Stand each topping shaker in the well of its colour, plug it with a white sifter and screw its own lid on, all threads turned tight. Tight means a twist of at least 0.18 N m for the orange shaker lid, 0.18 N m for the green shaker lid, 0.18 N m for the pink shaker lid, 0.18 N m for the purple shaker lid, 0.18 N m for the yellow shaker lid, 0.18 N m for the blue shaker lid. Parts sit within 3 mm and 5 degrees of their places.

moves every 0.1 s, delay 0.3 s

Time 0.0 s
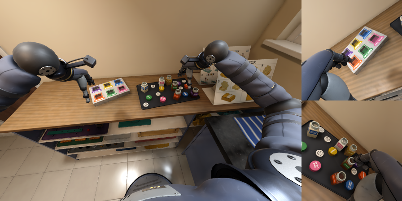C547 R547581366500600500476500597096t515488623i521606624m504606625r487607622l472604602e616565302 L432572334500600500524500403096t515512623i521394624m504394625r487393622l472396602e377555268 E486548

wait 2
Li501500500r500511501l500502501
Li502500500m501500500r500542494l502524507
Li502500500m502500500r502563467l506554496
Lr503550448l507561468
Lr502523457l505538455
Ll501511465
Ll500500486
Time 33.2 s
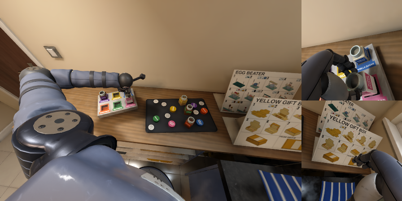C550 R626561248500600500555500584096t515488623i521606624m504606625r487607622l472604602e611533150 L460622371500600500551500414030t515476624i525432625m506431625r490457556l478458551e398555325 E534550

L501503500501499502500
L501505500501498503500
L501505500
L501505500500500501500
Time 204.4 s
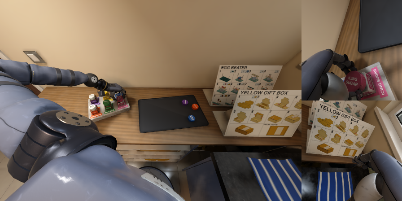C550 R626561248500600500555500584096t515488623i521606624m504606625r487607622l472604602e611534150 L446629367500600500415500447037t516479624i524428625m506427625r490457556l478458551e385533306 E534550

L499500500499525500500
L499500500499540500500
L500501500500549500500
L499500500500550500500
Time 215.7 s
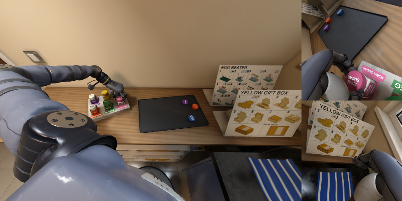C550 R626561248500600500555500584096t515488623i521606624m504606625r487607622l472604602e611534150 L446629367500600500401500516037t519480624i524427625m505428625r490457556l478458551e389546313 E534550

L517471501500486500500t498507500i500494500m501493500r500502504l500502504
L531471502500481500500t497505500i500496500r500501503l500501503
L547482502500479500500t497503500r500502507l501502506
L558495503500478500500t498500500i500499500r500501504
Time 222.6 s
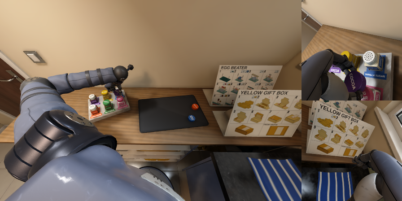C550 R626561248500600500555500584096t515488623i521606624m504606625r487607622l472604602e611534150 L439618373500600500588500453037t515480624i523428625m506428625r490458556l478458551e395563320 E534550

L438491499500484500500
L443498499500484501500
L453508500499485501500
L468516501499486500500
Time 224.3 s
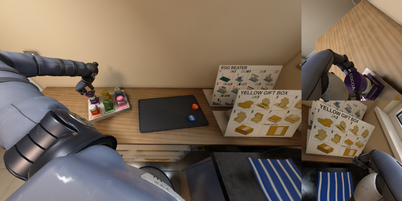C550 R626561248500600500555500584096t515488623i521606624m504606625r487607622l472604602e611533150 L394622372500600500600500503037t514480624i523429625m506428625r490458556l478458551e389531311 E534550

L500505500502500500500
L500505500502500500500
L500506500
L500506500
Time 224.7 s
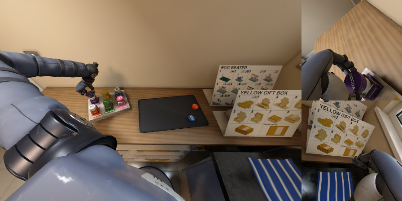C550 R626561248500600500555500584096t515488623i521606624m504606625r487607622l472604602e611533150 L394623372500600502600500503037t514480624i523429625m506428625r490458556l478458551e389531311 E534550

L500505500
L500505500
L500506500
L500506500
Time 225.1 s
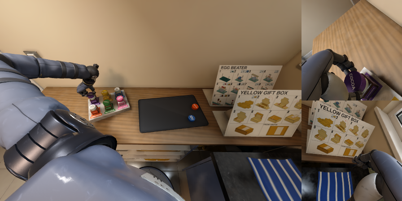C550 R626561248500600500555500584096t515488623i521606624m504606625r487607622l472604602e611534150 L394626372500600503600500502037t514480624i523429625m506428625r490458556l478458551e389533312 E534550

L500505500
L500504500t503471492i499514496m500514496
hold
hold
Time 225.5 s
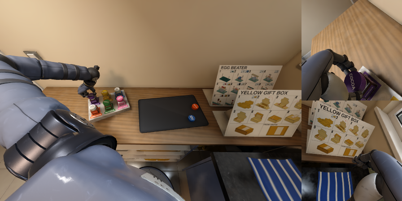C550 R626561248500600500555500584096t515488623i521606624m504606625r487607622l472604602e611533150 L394628372500600503600500503037t514480624i523429625m506428625r490458556l478458551e389534312 E534550

hold
L499501501498514500500
L500501501497530500500
L500501500498542500500
L500501500499548500500
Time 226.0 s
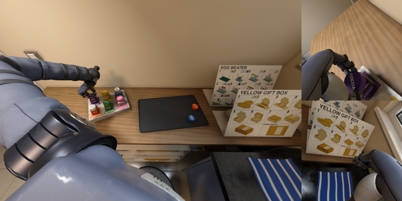C550 R626562248500600500555500584096t515488623i521606624m504606625r487607622l472604602e611534150 L393629373500600504600500503037t514480624i524429625m507428625r490458556l478458551e389535313 E534550

L500501500500551500500
L501501501500551500500
L501501501500551500500
L501501500500552500500
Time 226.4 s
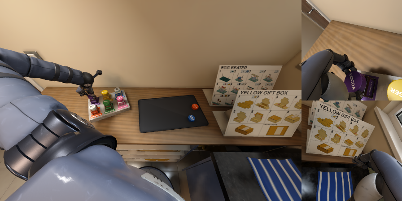C550 R626562248500600500555500584096t515488623i521606624m504606625r487607622l472604602e611534150 L393629373500600500585500447037t515480624i524429625m507428625r490458556l478458551e390523309 E534550

L501501500500551500500t504471492
L501501500500551499500
L501502499500551499500
L501502499500551500500
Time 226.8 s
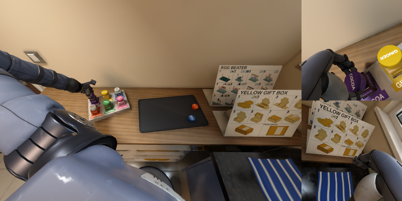C550 R626562248500600500555500584096t515488623i521606624m504606625r487607622l472604602e611534150 L394629373500600500522500403037t514480624i524429625m507428625r490458556l478458551e389516303 E534550

L501502499500552500500
L501502500499552500500
L501502500499551500500
L501502500500551500500
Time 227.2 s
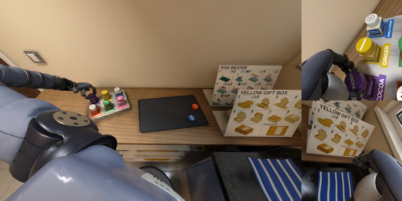C550 R626561248500600500555500584096t515488623i521606624m504606625r487607622l472604602e611534150 L394629373500600501448500415037t515480624i524429625m507428625r490458556l478458551e383526297 E534550

L501502500500551500500
L501502499499548500500
L501502499499529500500
L501502500499510500500
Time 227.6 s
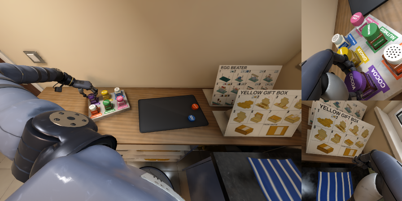C550 R626562248500600500555500584096t515488623i521606624m504606625r487607622l472604602e611533150 L394629372500600501403500477037t515480624i524429625m507428625r490458556l478458551e385538306 E534550

hold
hold
L500501500t502478495i498510498m499511497
L500500500t501492499i499504499m500504499
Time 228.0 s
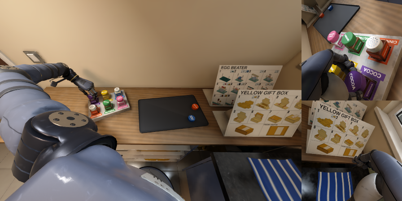C550 R626562248500600500555500584096t515488623i521606624m504606625r487607622l472604602e610533149 L394629372500600501403500523037t515481624i524429625m507428625r490458556l478458551e389547314 E534550

L499499500t500501500i500499500m500499500
L499499500500497500500t500502500i501498500m501498500
L500500500500485500500t500503500i500497500m500497500
L500500499500471500500t500504500i500496500m500496500
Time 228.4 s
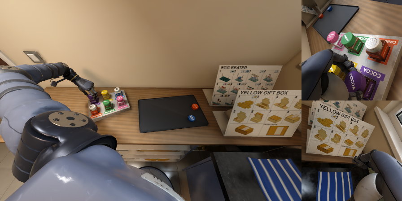C550 R626562248500600500555500584096t515488623i521606624m504606625r487607622l472604602e611533150 L394629372500600500403500523038t515481624i524428625m506428626r490458556l478458551e389547314 E534550

L500499499500460500500t500504500i500495500m500494500r500500503l501502502e487474476
L501499500501452499500i500496500r500501504l500501503
L501499500501449499500t500501500m500498500r500502507l501502505
L500499499500448500500r500500504l500501503
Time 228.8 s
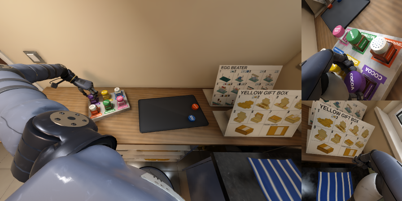C550 R626561248500600500555500584096t515488623i521606624m504606625r487607622l472604602e611533149 L393629372500600500400500501045t515485625i524425625m507424626r490458556l478458551e387543310 E534550

L501499500500448500500t500499500r500500503
L502499501500449500500r500500502l500500502
L501499501501449500500
L500500501501449500500r500500502
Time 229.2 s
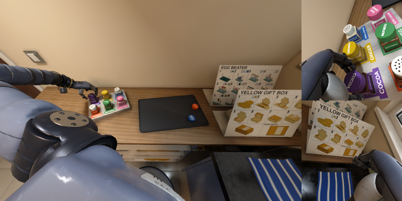C550 R626561248500600500555500584096t515488623i521606624m504606625r487607622l472604602e611534150 L394629372500600500426500432052t515487625i524421625m507420626r490459562l479460556e383530299 E534550

L500500502501449500500r500500502l500500502
L500500502500449501500r500501501
L500500502500449501500r500501501e516496525
L499500501500449500500
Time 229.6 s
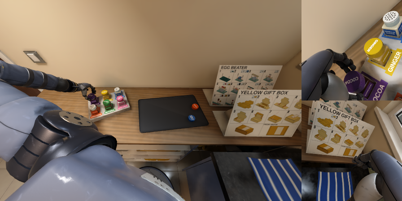C550 R626561248500600500555500584096t515488623i521606624m504606625r487607622l472604602e611534150 L394628372501600500496500400051t515486625i524421625m507420626r490459565l478460558e386518299 E534550

L499501500500449500500
L499501500499449500500
L499500500499449500500
L499500501499453500500
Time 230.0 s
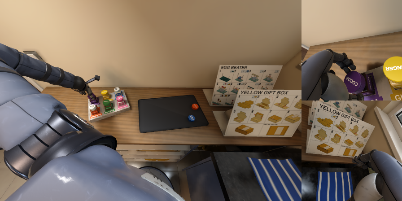C550 R626561248500600500555500584096t515488623i521606624m504606625r487607622l472604602e611534150 L394628373501600501568500426051t515486625i524421625m507420626r490460566l478460559e392516308 E534550

L500500501499471500500
L500500500500490500500
hold
hold
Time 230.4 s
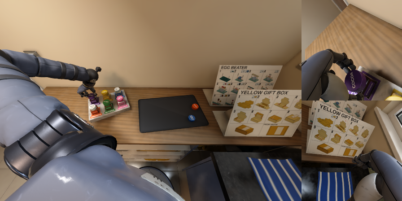C550 R626561248500600500555500584096t515488623i521606624m504606625r487607622l472604602e611534150 L394628372500600500600500493051t515486625i524421625m507420626r490460566l478460559e390532313 E534550

hold
hold
L499501502
L499501502
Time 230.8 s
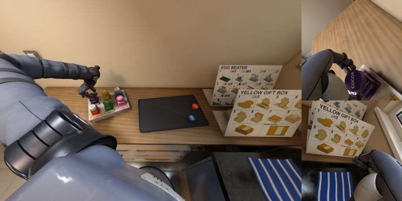C550 R626561248500600500555500584096t515488623i521606624m504606625r487607622l472604602e611534150 L394628372500600500600500502051t515486625i524421625m507420626r490460566l478460559e390534314 E534550

L500500501
hold
hold
hold
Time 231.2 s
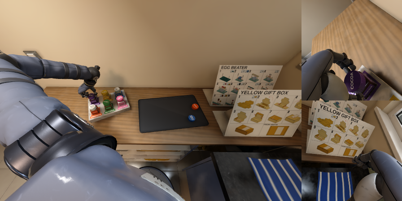C550 R626561248500600500555500584096t515488623i521606624m504606625r487607622l472604602e611534150 L394629373500600500600500502051t515486625i524421625m507420626r490460566l478460559e390534314 E534550

Lt500495500i500505501m500506500
hold
Lt500495500i500505500m500506500
Lt500496500i500507500m500500499
Lt500501500i500507500
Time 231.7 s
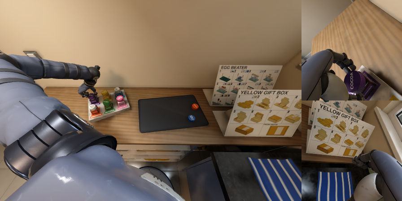C550 R626561248500600500555500584096t515488623i521606624m504606625r487607622l472604602e611534150 L394628373500600500600500502049t515485625i524422625m507421626r490460566l478460559e390535314 E534550

Lt500494499i499504499m499505499
Lt501483497i498507498m499510498r500500497l501500498
Lt501481496
L500500500500508500500t501480496i499508498m500508498r500500497l501499497
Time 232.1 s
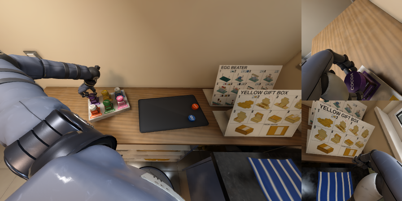C550 R626561248500600500555500584096t515488623i521606624m504606625r487607622l472604602e611534150 L394628373500600500600500502041t515482625i525427626m507424625r490460566l478460559e390535314 E534550

L500499500500521501500t502480495i499510497m500509497r500500497
L500499499500534501500t501480495m500510497r500500497l500500498
L500500499500545500500t501479495r500500497l500500498
L500499500500550500500t501478495i499511498m500511497r500500497l500500498
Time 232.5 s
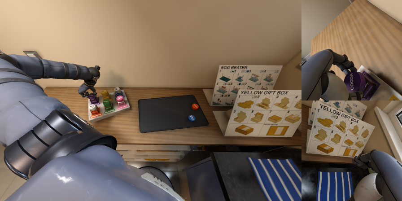C550 R626561248500600500555500584096t515488623i521606624m504606625r487607622l472604602e611534150 L394629373500600500600500497038t515480624i524428626m506427625r490460563l479460557e390533313 E534550

L500499500500551500500t501475493i499512497m500512496l500499498
L500499500500551500500t501472492i498514497m500513496r500499497l500499498
L500499500500551500500i498513497l500499498
L500499500500551499500l500499498
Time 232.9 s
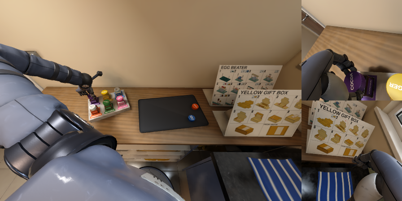C550 R626561248500600500555500584096t515488623i521606624m504606625r487607622l472604602e611534150 L394629373500600500579500439038t516480624i524428625m506427625r490460560l479460554e392519310 E534550

L499500499500551499500r499499499
L499500499501552500500
L500501499501552500500
L500500500500551500500r500498499
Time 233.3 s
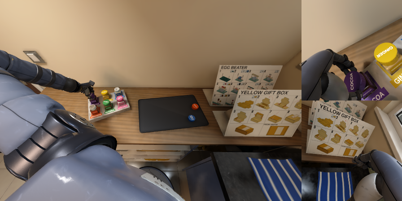C550 R626561248500600500555500584096t515488623i521606624m504606625r487607622l472604602e611534150 L394628372500600499513499401037t516480624i524428625m505427625r490459557l478458552e389516302 E534550

L500500501499551500500
L500500501499551500500
L500500501499551500500
L500500501500551500500
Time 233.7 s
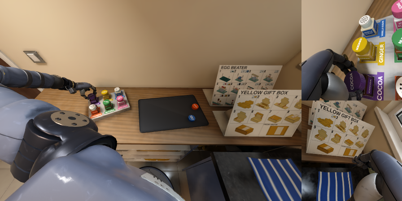C550 R626561248500600500555500584096t515488623i521606624m504606625r487607622l472604602e611534150 L394629372499600500439500421037t516479624i524428625m505427625r490458556l478458551e382528297 E534550

L500500500499551500500
L500500500499540500500
L500500501499519500500
hold
